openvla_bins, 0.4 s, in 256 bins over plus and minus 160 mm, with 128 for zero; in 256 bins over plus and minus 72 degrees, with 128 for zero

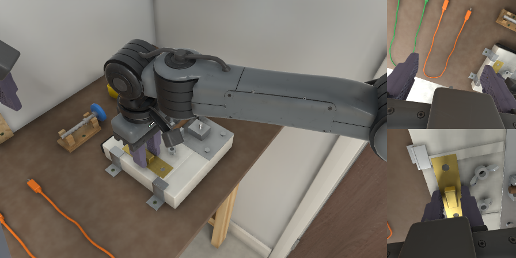R -92 49 618, -3 65 76, 62 -58 53, 28. L -266 -4 380, -11 62 78, 44 -67 60, 94. Camera 1412, 2 -66 -75

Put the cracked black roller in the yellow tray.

128 121 120 128 128 128 76 128 128 128 128 128 128 255
